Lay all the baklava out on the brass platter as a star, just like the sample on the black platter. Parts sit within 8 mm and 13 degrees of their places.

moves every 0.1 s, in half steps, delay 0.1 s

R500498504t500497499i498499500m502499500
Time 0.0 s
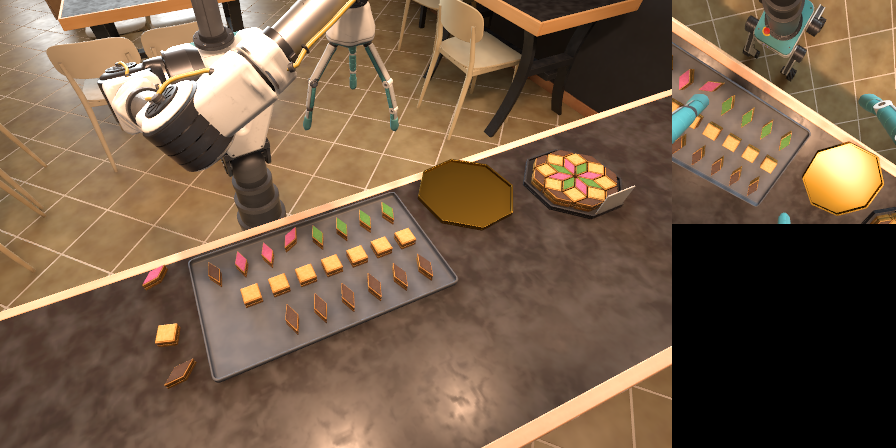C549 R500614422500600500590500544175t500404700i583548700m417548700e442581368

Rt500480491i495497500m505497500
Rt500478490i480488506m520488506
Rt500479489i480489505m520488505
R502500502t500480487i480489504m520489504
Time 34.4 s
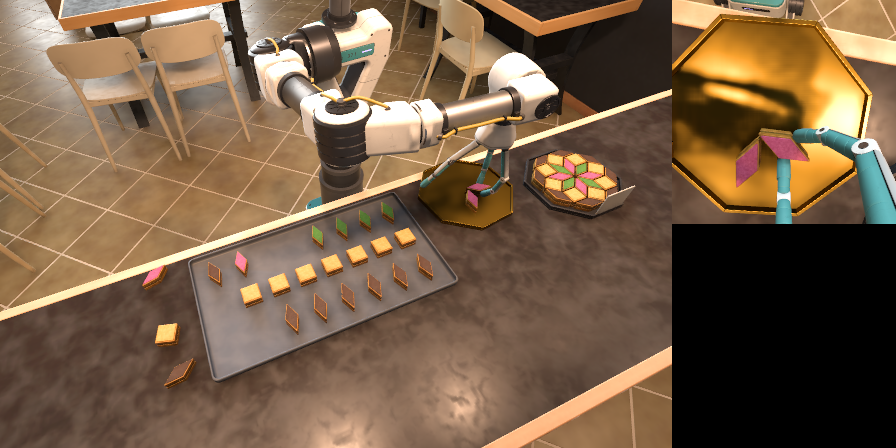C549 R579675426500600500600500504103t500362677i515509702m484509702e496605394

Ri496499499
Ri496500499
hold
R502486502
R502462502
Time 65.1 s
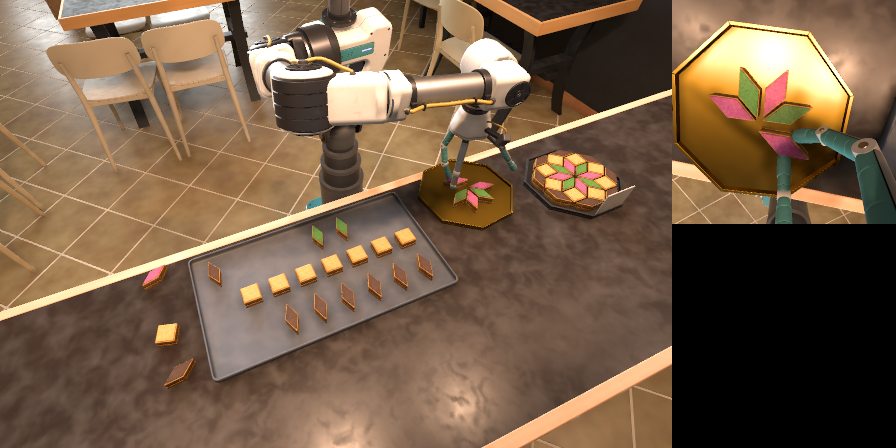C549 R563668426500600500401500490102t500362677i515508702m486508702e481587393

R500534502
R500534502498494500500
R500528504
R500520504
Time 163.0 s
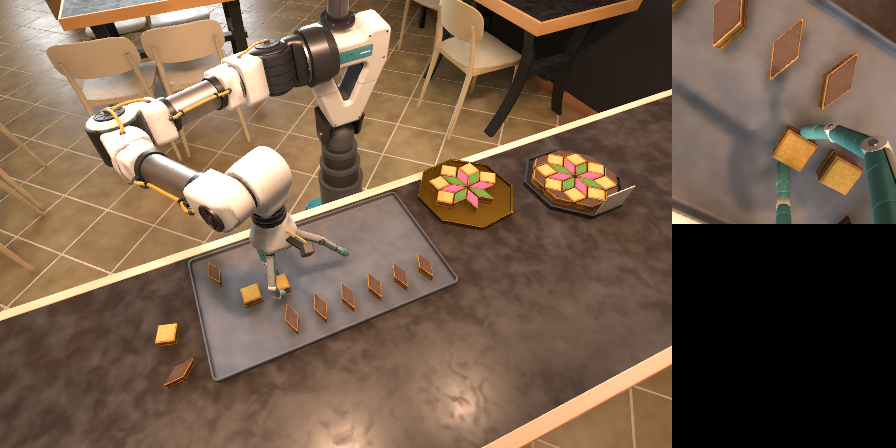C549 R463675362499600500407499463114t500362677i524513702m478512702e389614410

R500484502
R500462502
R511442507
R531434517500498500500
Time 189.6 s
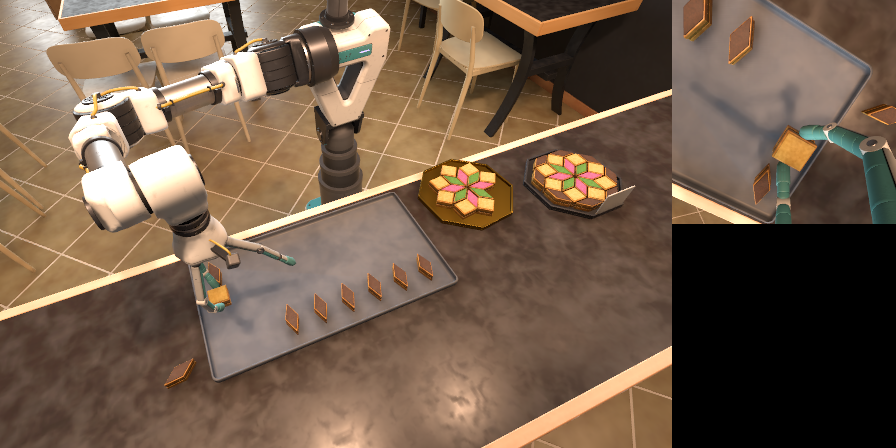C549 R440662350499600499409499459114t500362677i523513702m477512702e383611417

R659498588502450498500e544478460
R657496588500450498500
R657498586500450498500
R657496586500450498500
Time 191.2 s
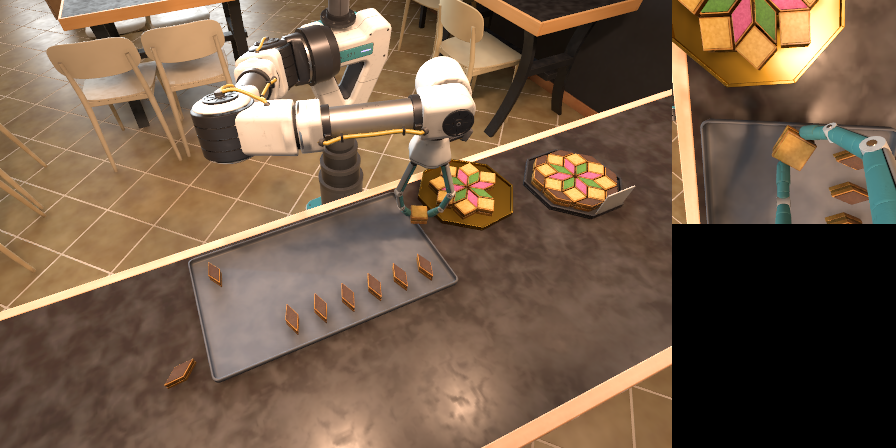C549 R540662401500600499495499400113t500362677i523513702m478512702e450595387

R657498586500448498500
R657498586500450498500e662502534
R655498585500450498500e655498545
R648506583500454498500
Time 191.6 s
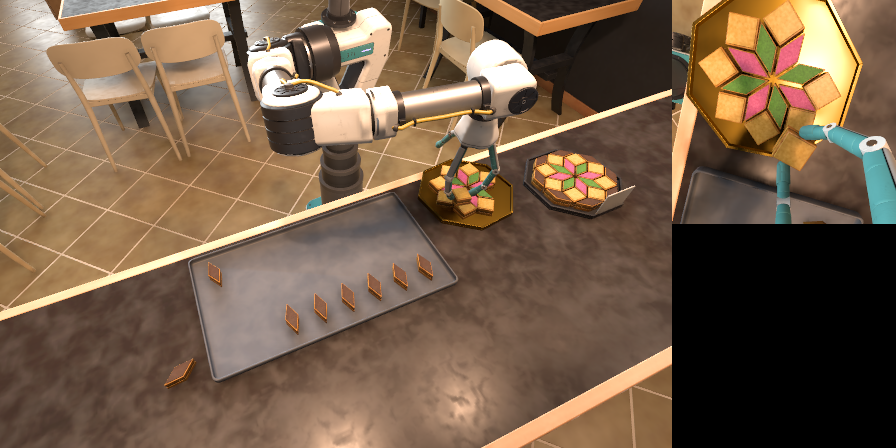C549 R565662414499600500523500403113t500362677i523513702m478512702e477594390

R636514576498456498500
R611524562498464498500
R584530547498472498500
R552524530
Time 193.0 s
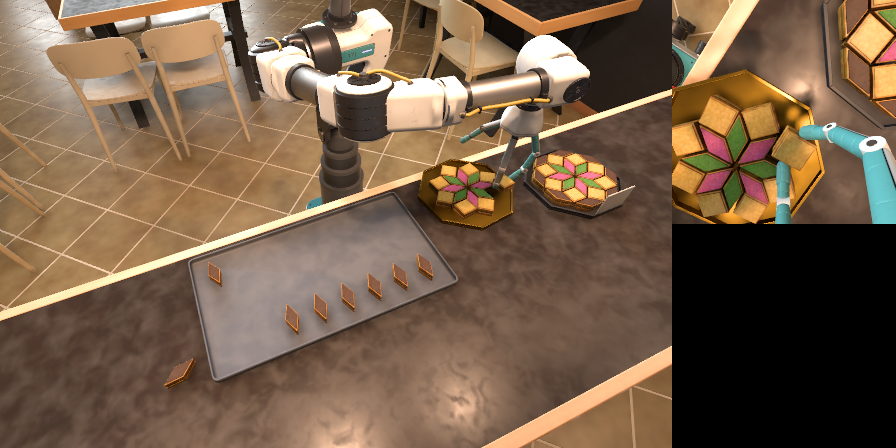C549 R591668427500600500549500413113t500362677i523513702m478512702e505598401

R500528502
R500524502
R502518502
R502512502
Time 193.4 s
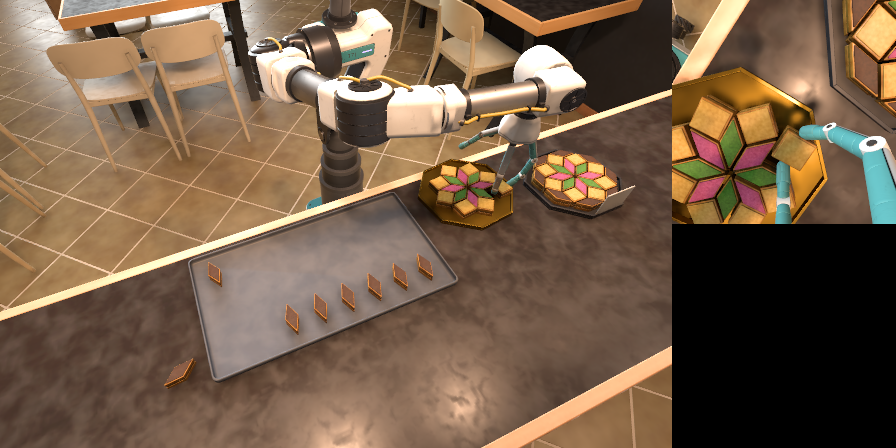C549 R591673427500600500549500413113t500362677i523513702m478512702e505600401

hold
R500502504
hold
hold
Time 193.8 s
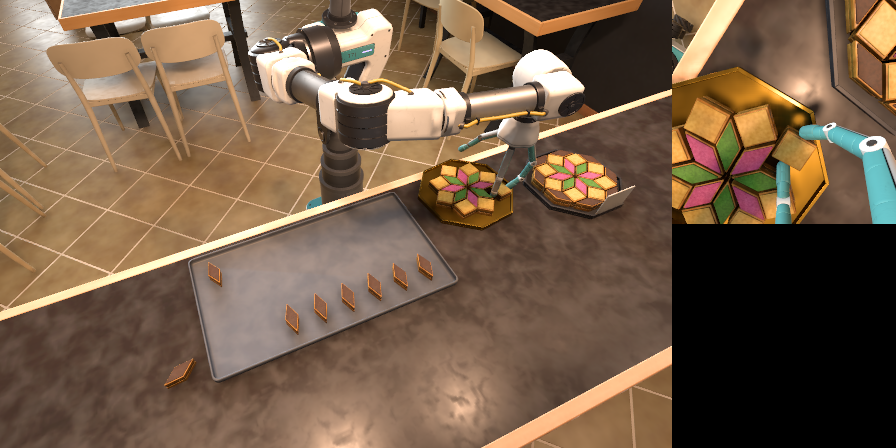C549 R591674427500600500549500413113t500362677i523513702m478512702e506601400

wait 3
R500500502
hold
hold
Ri503502500m497502500
hold
Ri503502500
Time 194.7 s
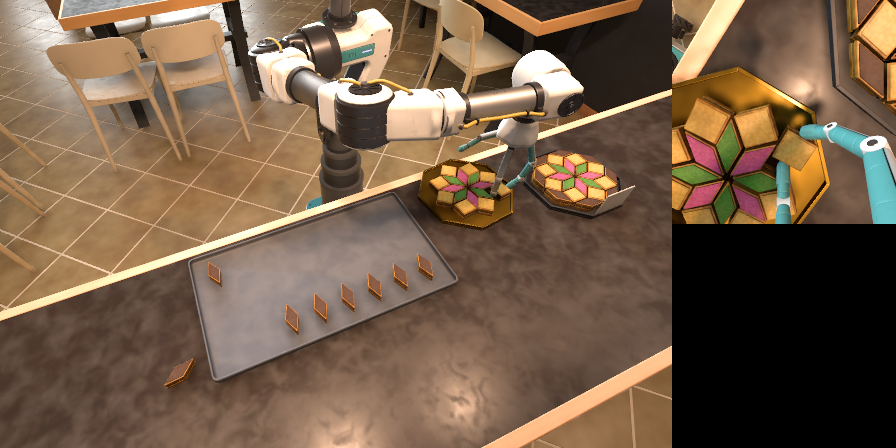C549 R591675427500600500549500413116t500362677i524514702m476513702e505601400

Ri501501499m498501499
Ri502501499
Rm499501499
Ri502501499m499501499
Rm499501499
Rm499501499
Ri499500499
hold
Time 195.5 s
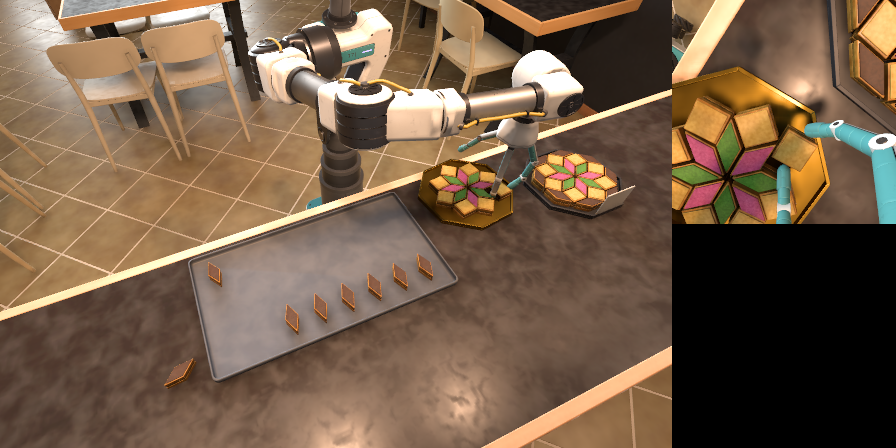C549 R591675427500600500549500413121t500362677i528516700m473515700e505601400

hold
R502496504495502510500
R505492506488502521500
R507490511483500531500
R507488513481500535500
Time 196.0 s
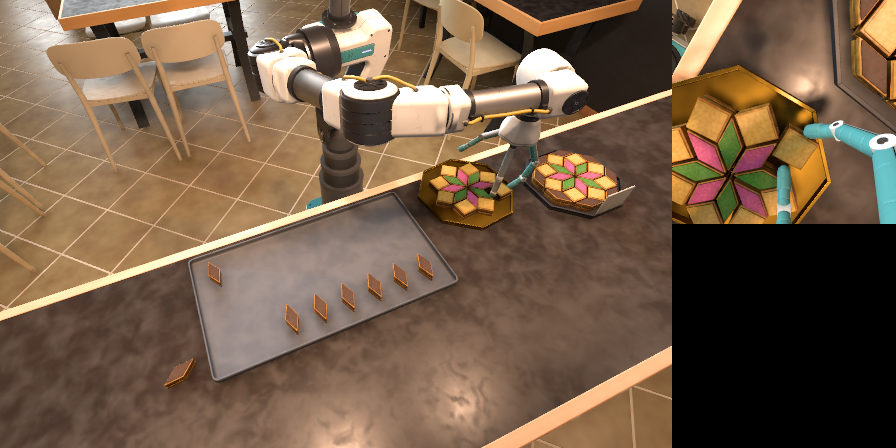C549 R590674427495600497549500413121t500362677i527516699m473516700e508601402

R497490506484500527500
R486494499
R479496492496500506500
R477498490
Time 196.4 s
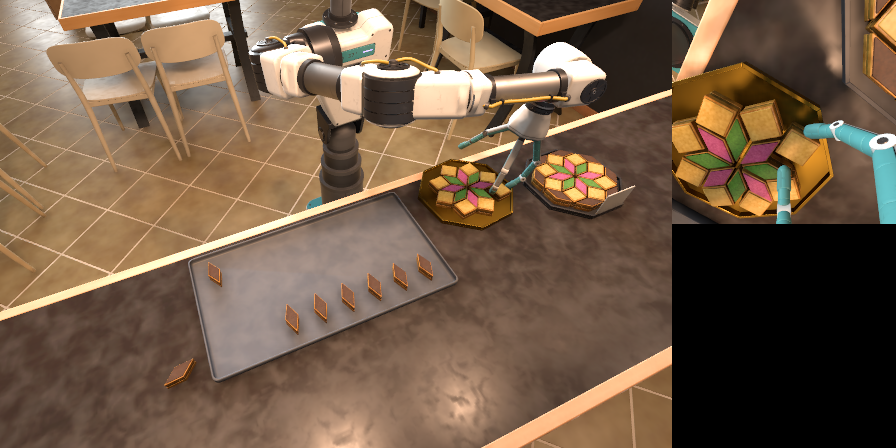C549 R589673427481598489549500413121t500362677i527516699m473516700e517598410

R481498490
hold
R494498497
hold
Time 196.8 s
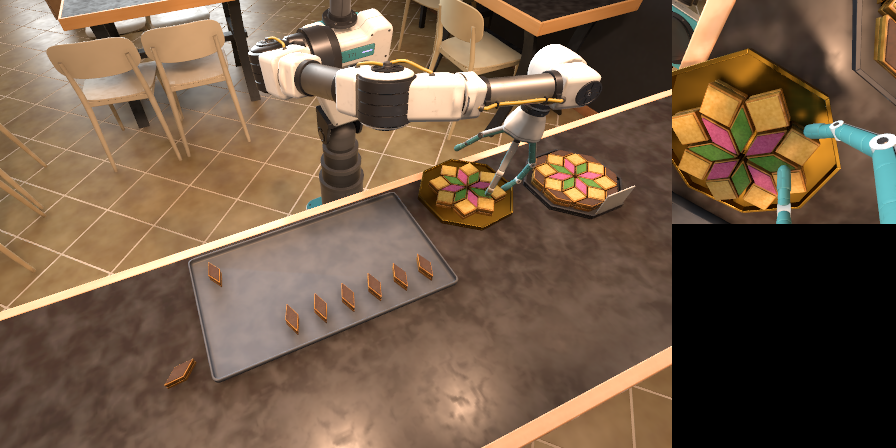C549 R586673425481598489549500413121t500362677i527516699m473516700e515597408

R498498502
hold
hold
hold
R502474504
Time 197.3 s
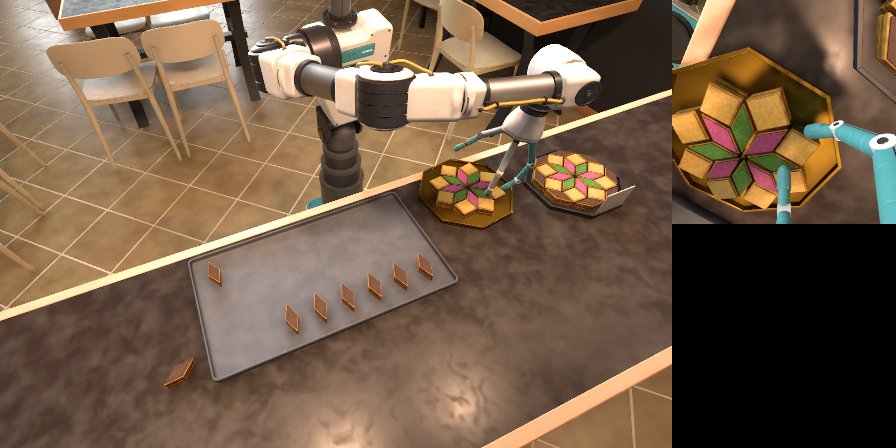C549 R586673425481598489549500413121t500362677i527516699m473516700e514597408

R502452502
R491440489500498498500
R472446472500494498500
R445460443502492496500
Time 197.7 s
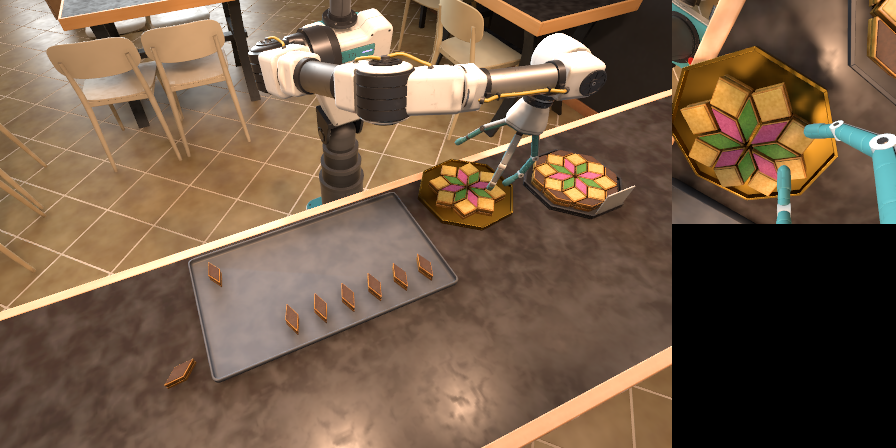C549 R586667424481598489549500413121t500362677i527516699m473516700e514595408

R420472421504488494500
R400482399505486492500
R387490386507482493500e358500426
R382494380507482493500
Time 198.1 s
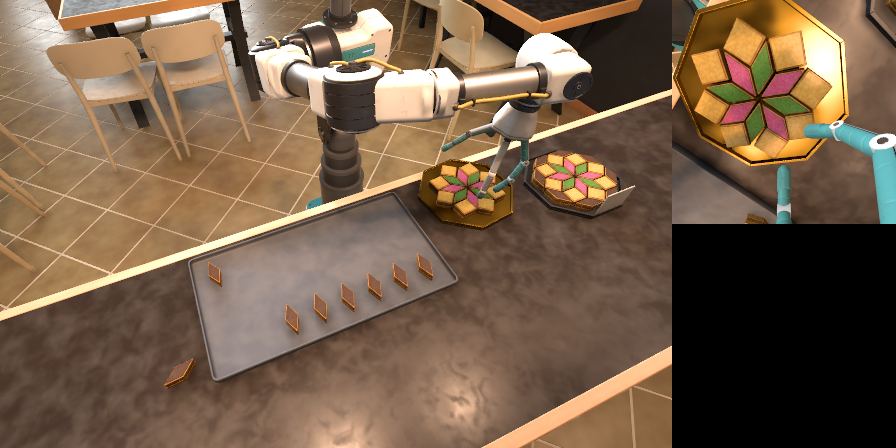C549 R574663412485598490555500416121t500362677i527516699m473516700e500592400

R378496377507482493500
R378498377507482491500
R380500375507482491500
R387508384507482493500
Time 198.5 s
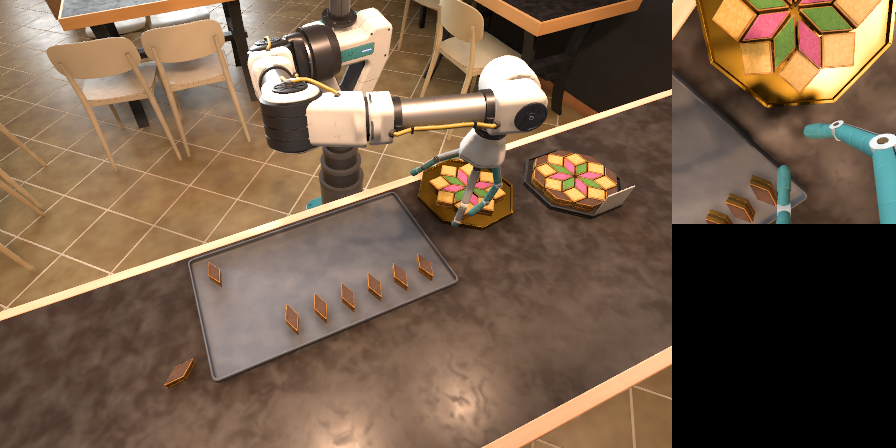C549 R555662392492599493563500422121t500362677i527516699m473516700e476594390

R397518393506484495500
R415530412506486497500
R435536434504490496500
R459528460
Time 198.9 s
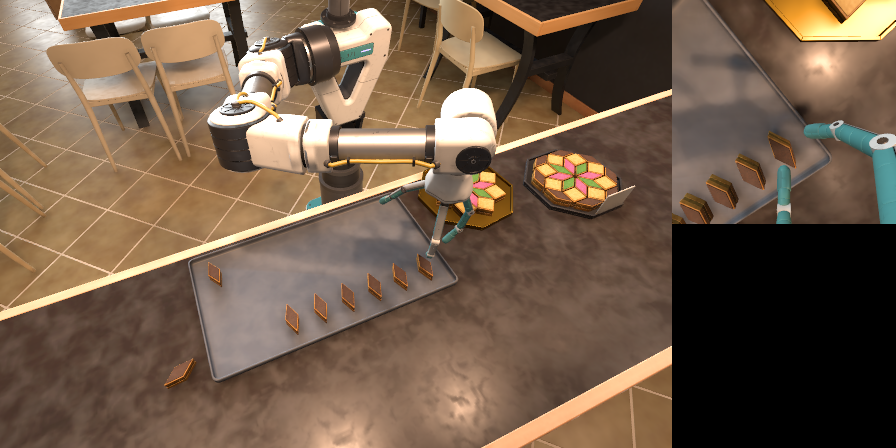C549 R539665376496600496570500428121t500362677i527516699m473516700e455599386

R479516482
R494504496
hold
hold
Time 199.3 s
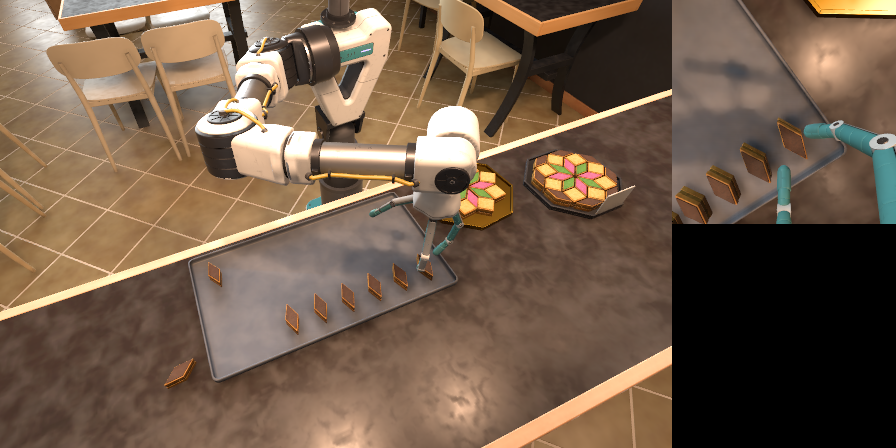C549 R535669372497600496571500430121t500362677i527516699m473516700e450602386

hold
Ri498498500m503498500
hold
Ri498498500m503498500
Ri497499500m503498500
Ri497499500m503498500
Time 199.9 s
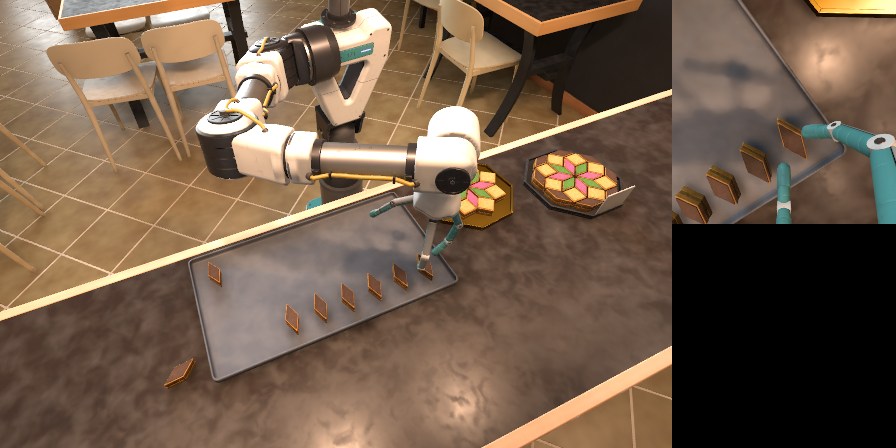C549 R535669372497600496571500429116t500362677i525514699m476514700e450602386

Ri497499500m502499500
Ri498499500
Ri499499500
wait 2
R500514504
R500530504500502502500e500508498
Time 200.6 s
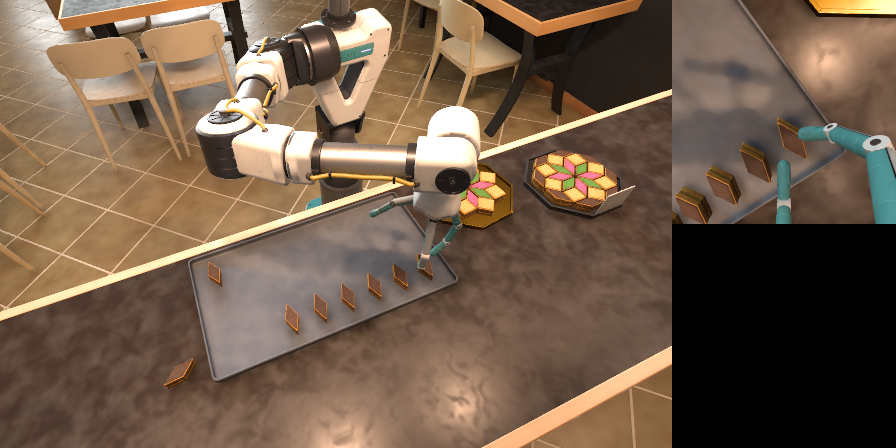C549 R535669372497600496571500429112t500362677i521512699m479512700e450602386

R500538504
R502532502
R502518502
hold
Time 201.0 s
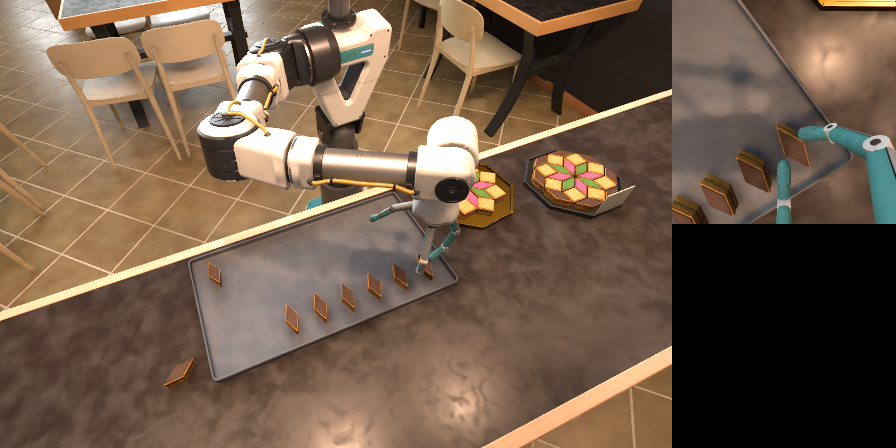C549 R535674372496600497570500429112t500362677i521512699m479512700e450603386

hold
hold
hold
Ri498499501m502499501
hold
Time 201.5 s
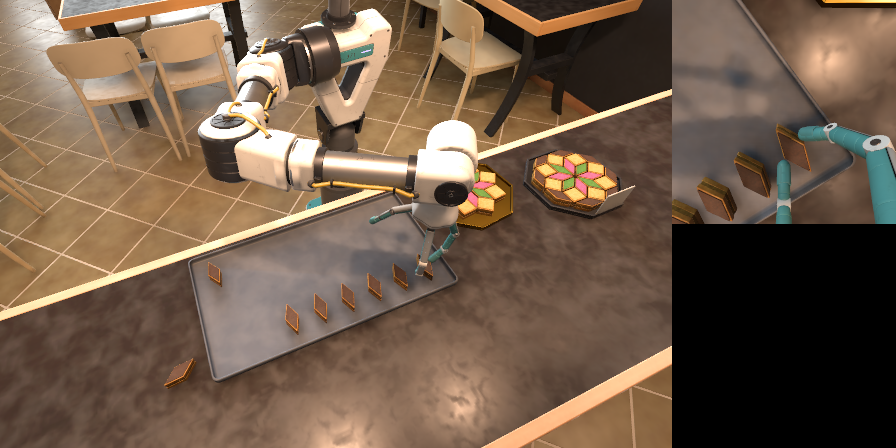C549 R535675372496600497570500429112t500362677i521512699m479512700e450603386

hold
Ri498499501m502499501
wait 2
Ri498499500m503498500
Ri497498500
Rm504498499
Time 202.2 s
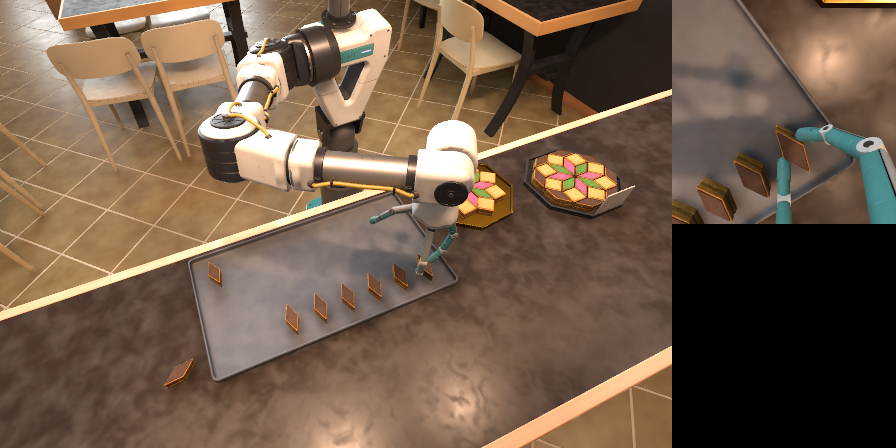C549 R535675372496600497570500429107t500362677i518511701m482510702e450603386

Rm505498499
hold
Rm504499499
Ri497500499m503500499
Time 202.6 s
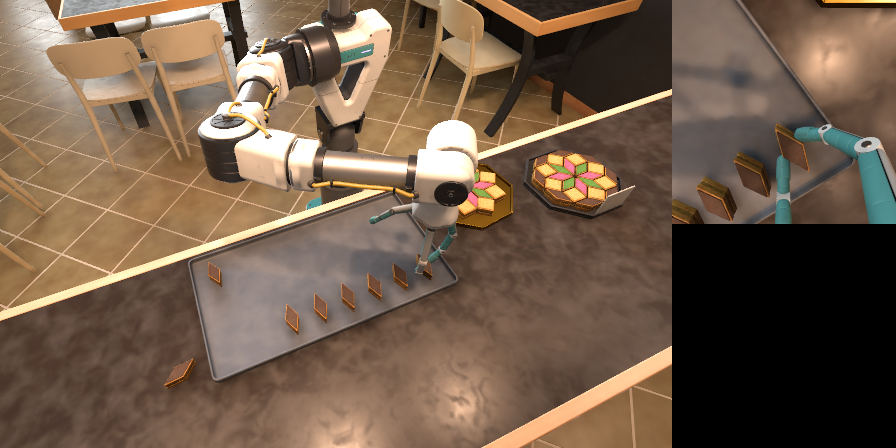C549 R535675372496600496570500429105t500362677i518510702m483509701e450603386

hold
R502484504
R502462504
R509442511
R522434526500502500500
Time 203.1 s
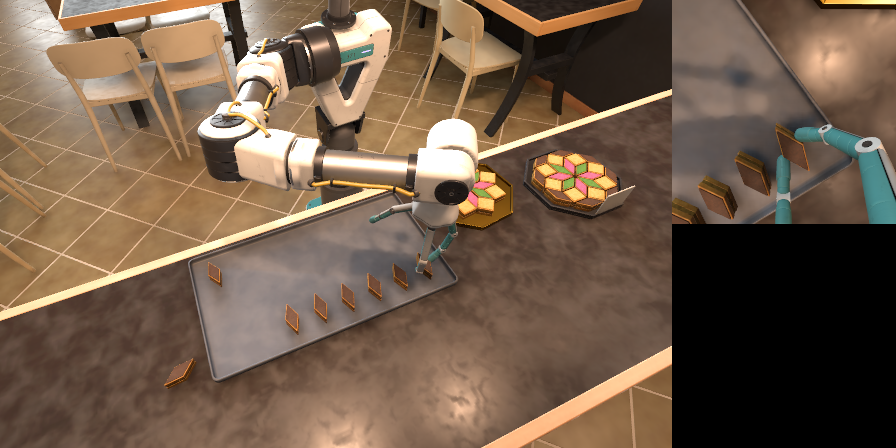C549 R535673372496600497570500429105t500362677i518510701m483509701e450603386

R544442546500506500500
R566454570500508500500
R589470592500510500500
R603482607500512500500
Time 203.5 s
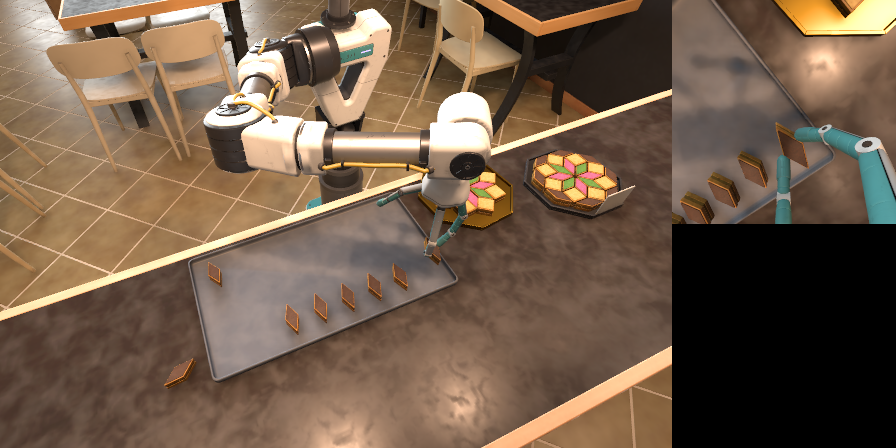C549 R540664377496600497569500427105t500362677i518510701m484509701e455598386

R614490618500514500500e613486518
R618494622500514500500e620482526
R620496625500514498500
R620498625500514498500
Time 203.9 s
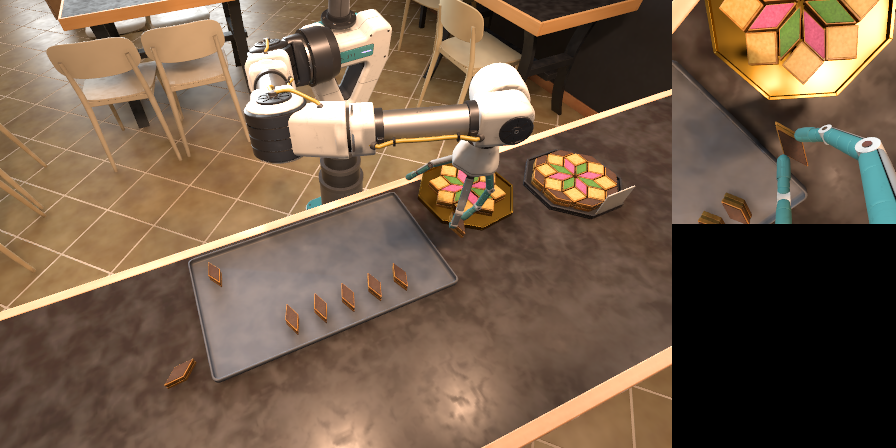C549 R557662394495600497563501423105t500362677i518510701m484509701e473596389

R618500626500514498500
R618500624500514498500
R614502622500512498500
R609510616500512498500
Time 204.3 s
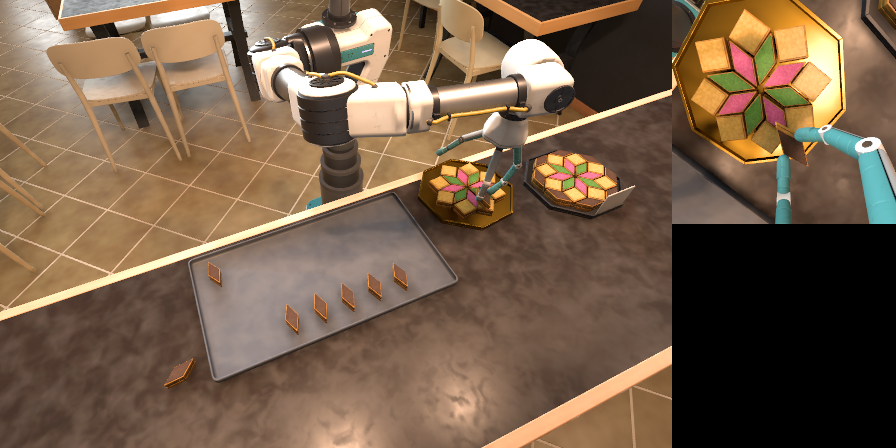C549 R576662413495600497557500418105t500362677i518510701m484509701e493594396

R594520600500510498500
R575530581500508500500
R552528555500506498500
R530518531
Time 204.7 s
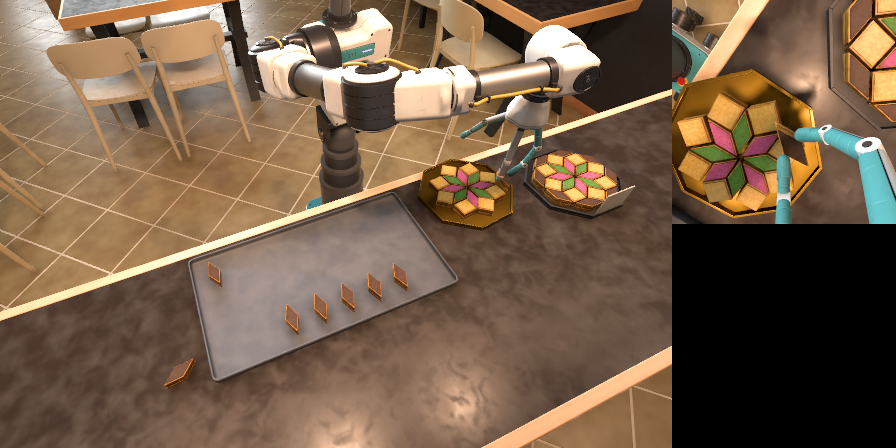C549 R592665429495600498552501415105t500362677i518510701m484509701e510595405

hold
hold
hold
hold
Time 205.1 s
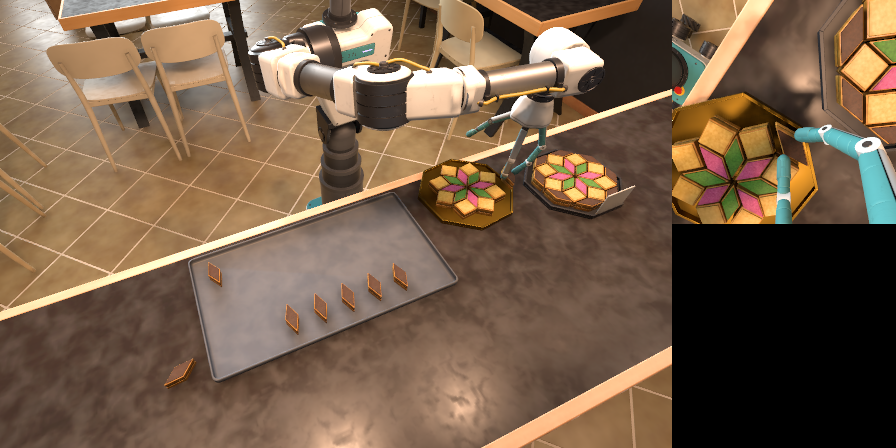C549 R596667433496600498551500414105t500362677i518510701m484509701e514597408

R494502499498496500500
R490508495498494502500
R490518495
R494526497
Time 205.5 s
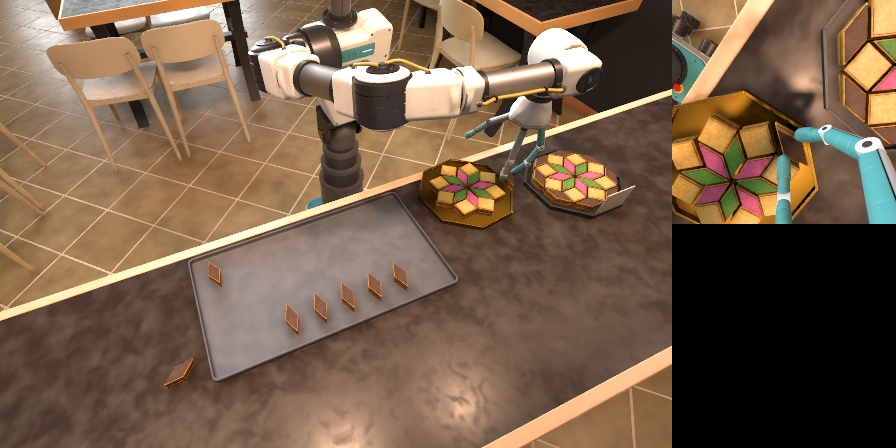C549 R595668432496600497553500415105t500362677i518510701m484509701e513597407

R500530502
R502528502
R502522504
R502514504
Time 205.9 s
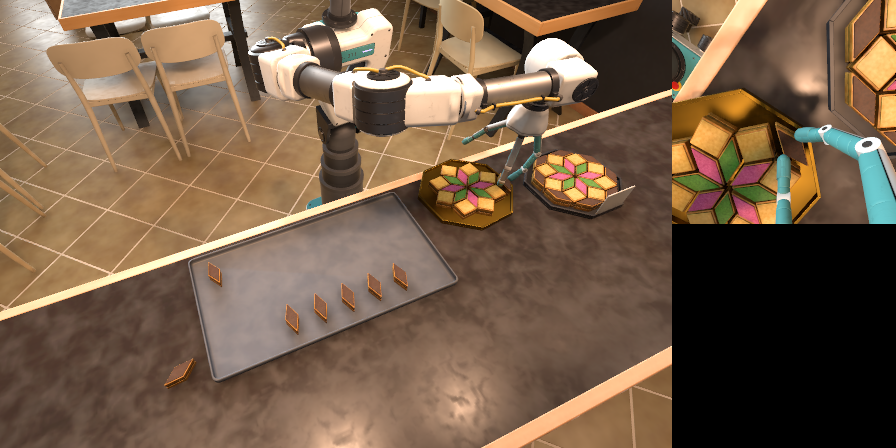C549 R595673432495600497553500415105t500362677i518510701m484509701e513599407

R502508504
hold
hold
hold
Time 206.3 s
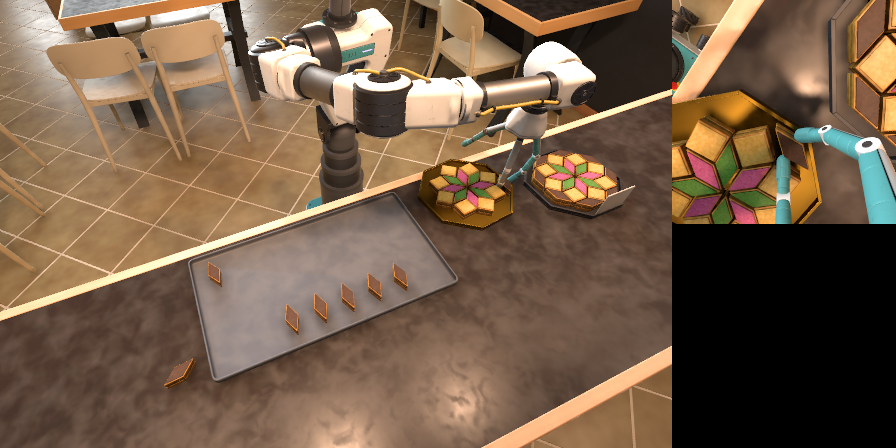C549 R595674432495600497553500415105t500362677i517510701m483509701e514600407

Ri502501500m500501499
hold
Ri502501500
Ri502502500
Ri503502500
Ri503502500
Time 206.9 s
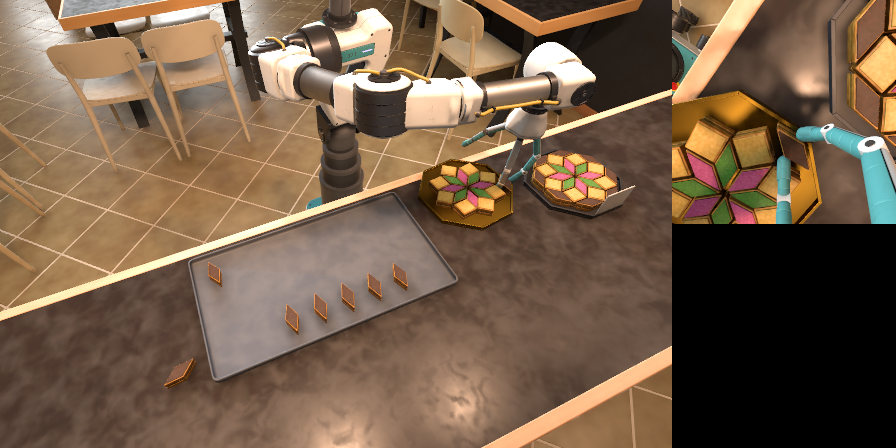C549 R595674432496600497553500415107t500362677i520512701m483510700e514600407

Ri503502501
Ri504502501
hold
hold
R504496504495500508500i502501500
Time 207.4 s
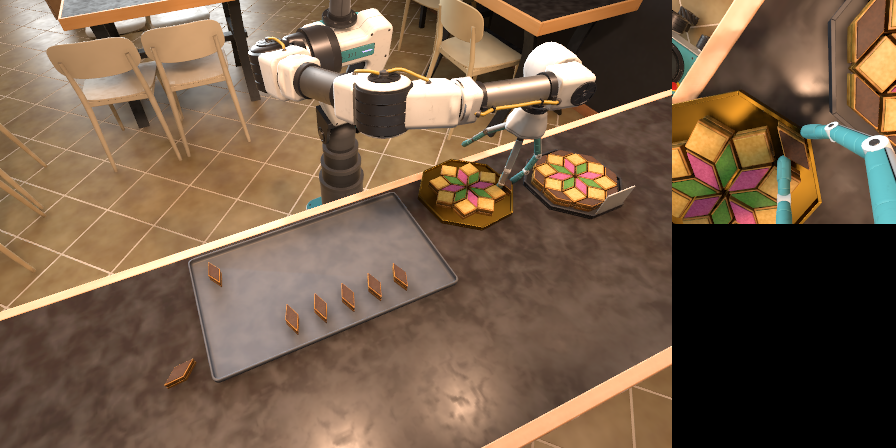C549 R595674432496600497553500415111t500362677i525514702m483510700e514600407

R505492506491500517500i502501500
R507488507486500525500i502501499
R507488507484500529500
R494490505486500523500i502501499
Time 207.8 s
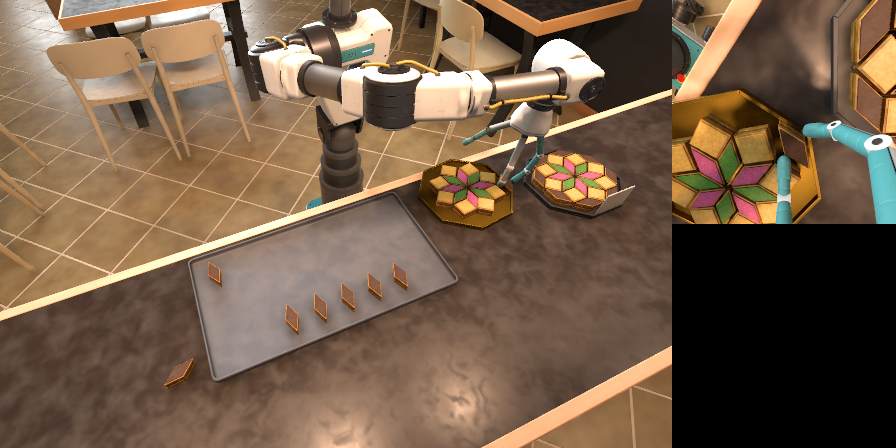C549 R595673432487599493553501415112t500362677i527515701m483510700e518599411

R480494502
R472496500
R472496496i501501499
R476498494i501501499
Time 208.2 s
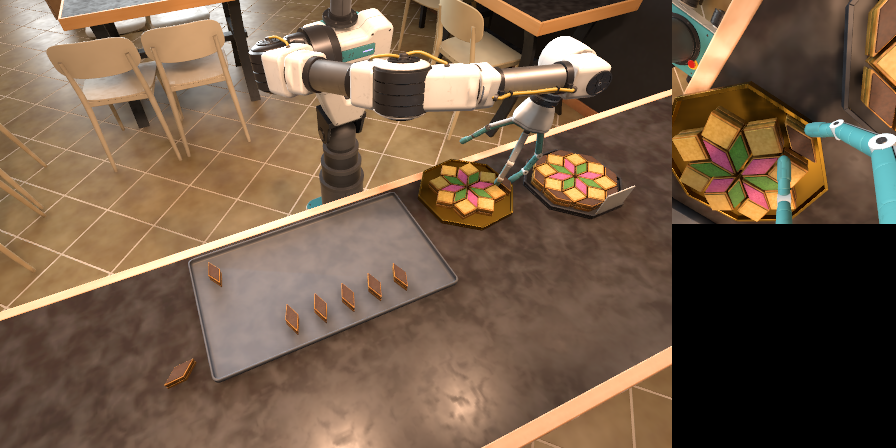C549 R592673432479597488553501415114t500362677i529516701m484510700e522598415

R482498496i502501499
R486498497i503502500
R490498497i503502500
Ri503502500
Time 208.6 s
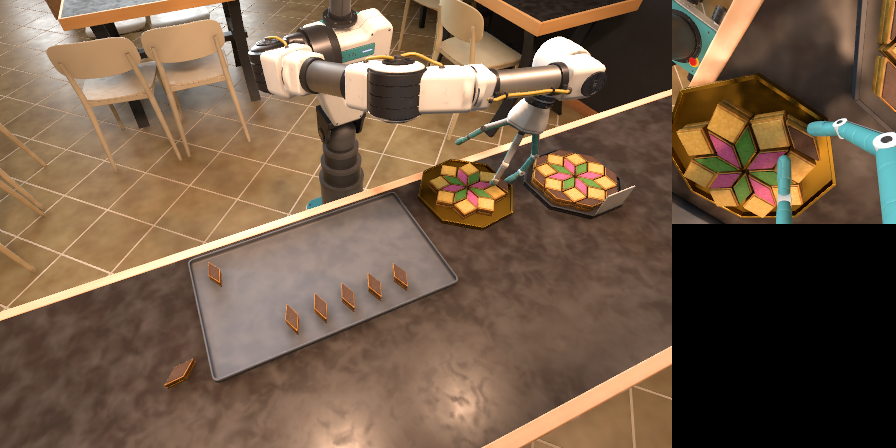C549 R590672431479597488553501415116t500362677i532518700m484510700e520597413

Ri503502500
hold
hold
R502474504
R502452504
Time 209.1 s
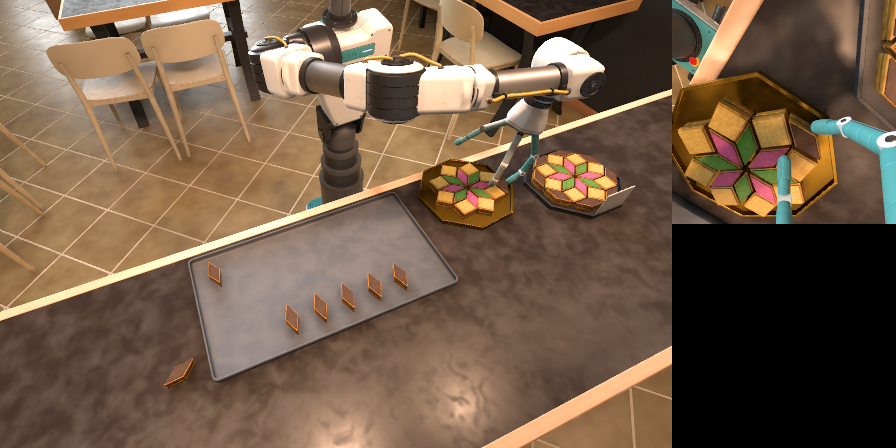C549 R589672431479597488553501415118t500362677i535520700m484510700e519597412

R491442493500498498500e482466496
R472450476500496498500
R446464449502494496500
R424474427504494496500
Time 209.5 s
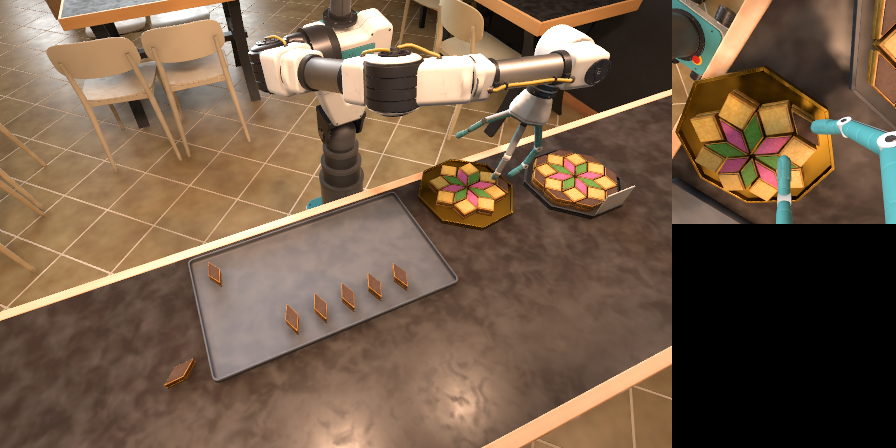C549 R588665430480597488554501416118t500362677i535520700m484510700e517593412

R405484410504492494500
R392490398505492492500
R385496394505490492500
R381498390505490492500
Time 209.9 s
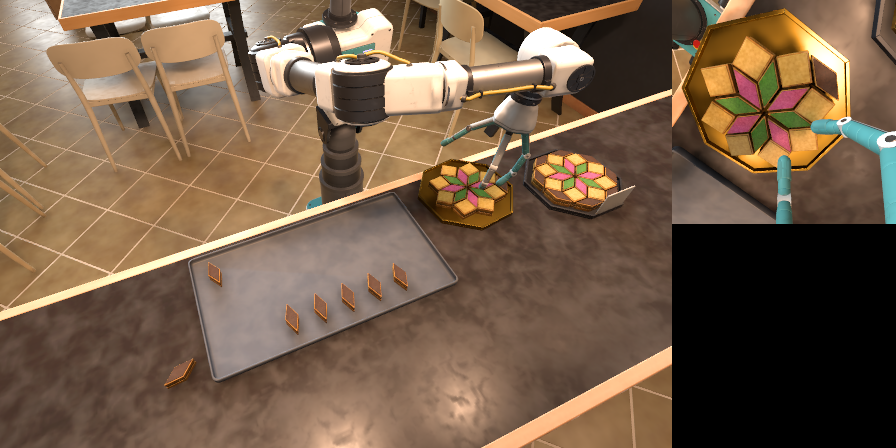C549 R575662417483598489557500418118t500362677i535520700m484510700e501591401

R381498390506490495500e354512441
R381498390506490495500e350514451
R383498390506490495500e355512464
R385498390504490494500e356520472
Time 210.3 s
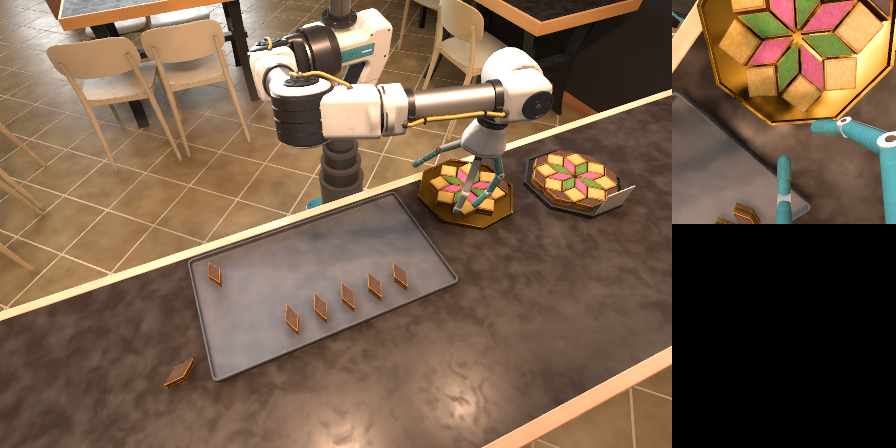C549 R557662399488599491562500421118t500362677i535520700m484510700e477592391

R385496390504490494500e363524480
R385498392504490494500e366526489
R390508398506490495500
R400518405504490494500
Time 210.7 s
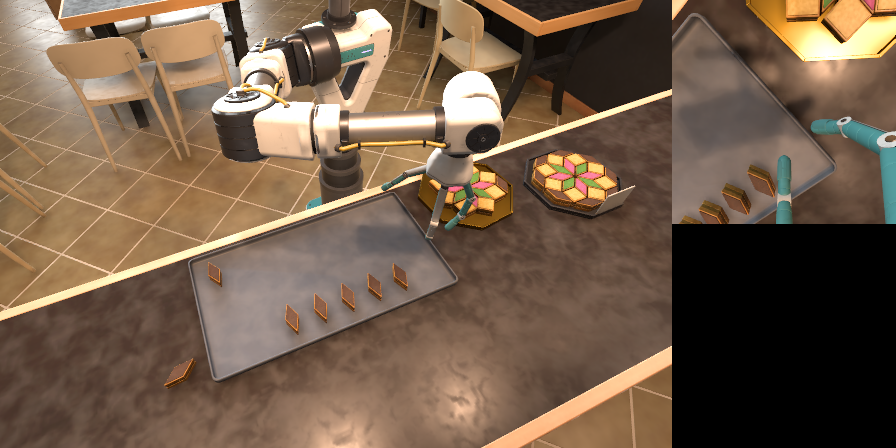C549 R538662382493600494566500425118t500362677i535520700m484510700e455595387

R418530423504492496500
R437536440502494496500
R463528465
R481516484
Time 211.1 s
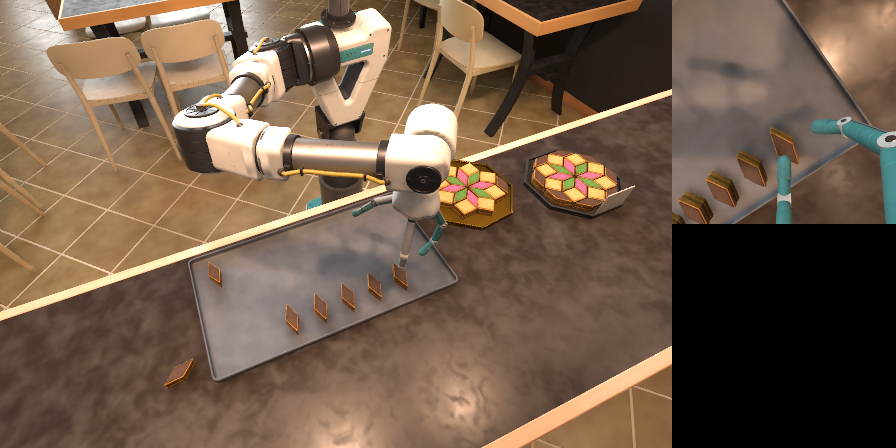C549 R524667369496600497570500428118t500362677i535520700m484510700e440600387

R494504497
hold
hold
Ri496498500m498501500
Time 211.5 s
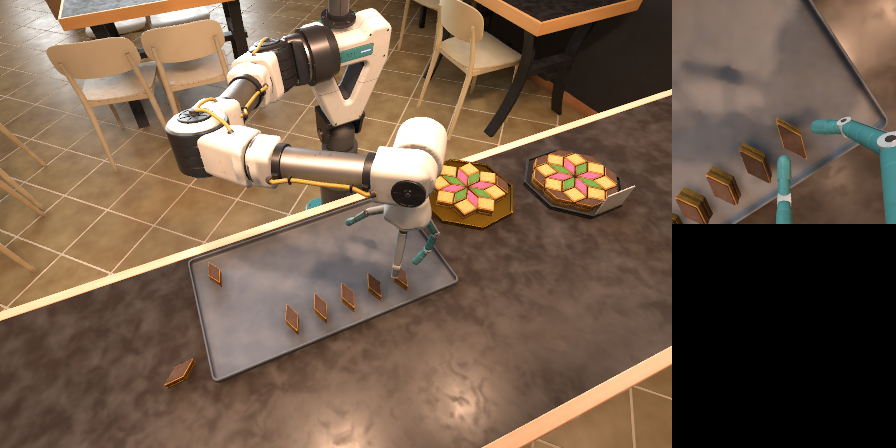C549 R521669366497600497570500429118t500362677i535520700m484510700e437602387

Ri497498500
Ri497498500
Ri497498500m498501500
Ri497498500
Ri497498500m498501500
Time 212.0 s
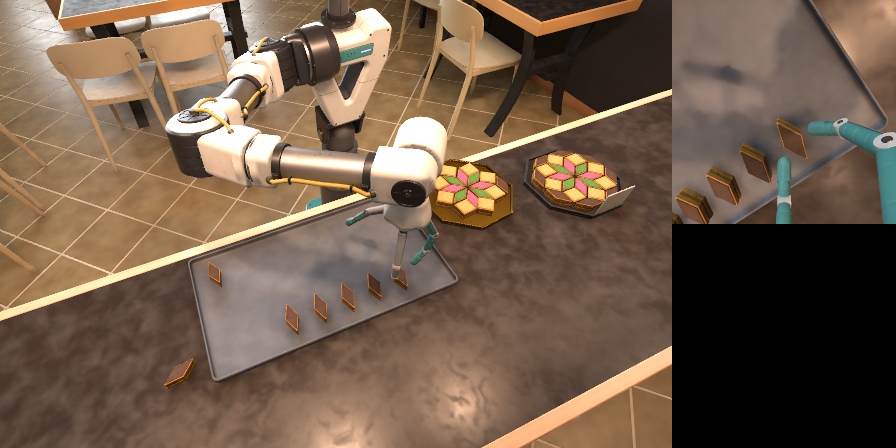C549 R521669366497600497570500429117t500362677i531518700m482511700e437602387

Ri497498500m498501500
Ri497498500
Ri497498500
Ri497498500
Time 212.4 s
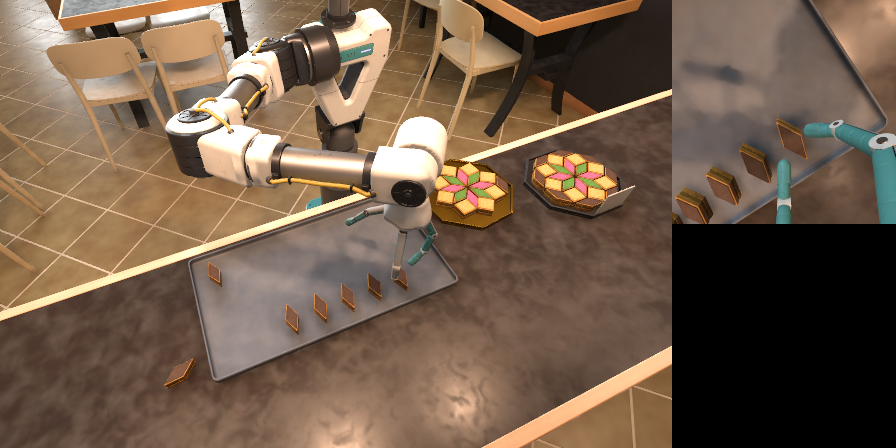C549 R521669366497600497570500429116t500362677i527515700m479512700e437602387

Ri497498500
Ri497498500
Ri497499500
hold
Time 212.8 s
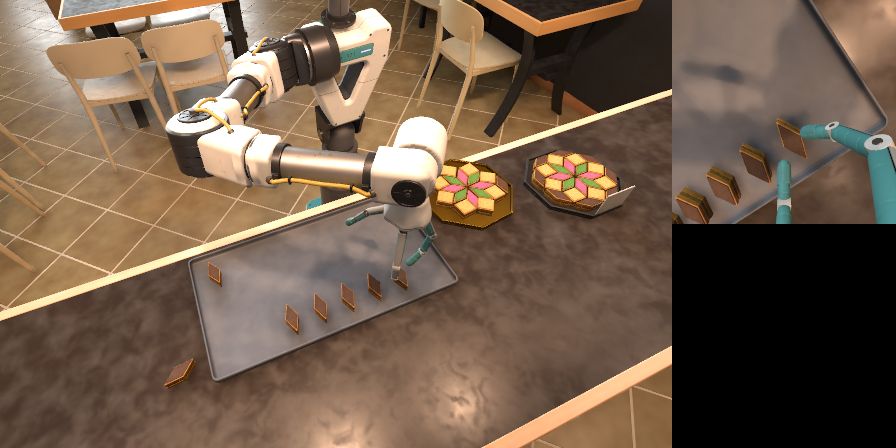C549 R521669366497600497570500429113t500362677i523513700m479512700e437602387

R500506502
R500522504500500502500
R500534504
R502534504
